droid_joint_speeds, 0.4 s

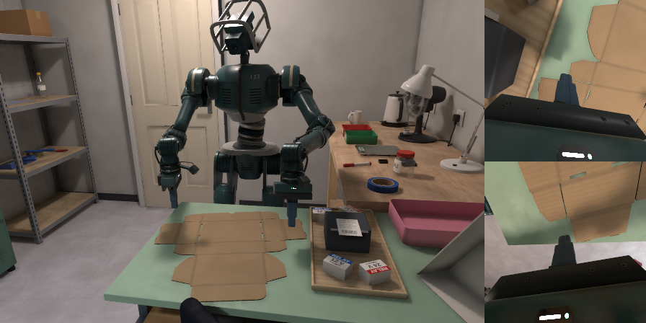R joints 48 7 -28 61 25 -103 99, 572 -157 907, 0 0 -100, 98 21 0, 0. L joints 59 24 -52 54 48 -75 33, 651 254 910, 28 1 -96, 20 -98 5, 0. Torso joints 483. Base. Camera 1531 297 1393, -93 -20 -31, -20 98 -3

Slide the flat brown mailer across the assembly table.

[-0.12, -0.07, -0.02, -0.30, -0.08, 0.39, -0.05, 1.00, -0.19, -0.10, -0.01, -0.25, -0.11, 0.43, -0.06, 1.00, 0.000, 0.000, 0.000, 0.000]
